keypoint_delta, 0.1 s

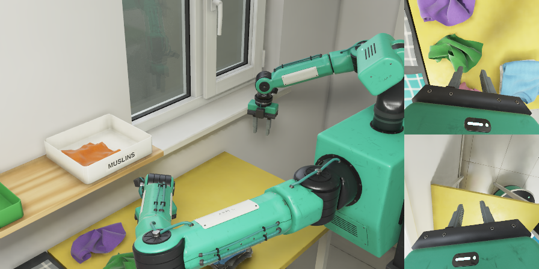R 233 964 1739, 0 100 0, 92 0 -39, 40. L -146 985 1149, -13 96 23, 88 1 48, 42. Base. Camera 1907, 0 49 87, 100 0 0

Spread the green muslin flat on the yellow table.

R500500500500500499500500499 L495524514500501500499500502 B500500500
